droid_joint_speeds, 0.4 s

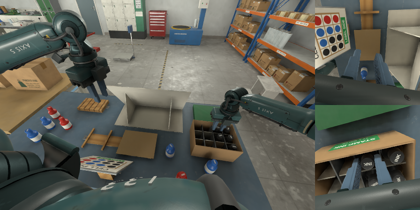R joints 82 20 -101 67 -93 74 -145, 555 -113 93, 1 0 -100, 23 -97 1, 27. L joints 116 82 -96 124 -76 104 -46, 330 348 324, 0 0 -100, 100 0 0, 27. Torso joints 452. Base. Head 23 43. Camera 106 32 586, 67 28 -68, 39 -92 0

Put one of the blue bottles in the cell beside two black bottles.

[0.07, 0.03, 0.02, 0.06, 0.03, 0.07, 0.02, 0.76, 0.00, 0.00, 0.00, 0.00, 0.00, 0.00, 0.00, 0.76, 0.000, 0.000, 0.000, 0.000, 0.00, 0.00]
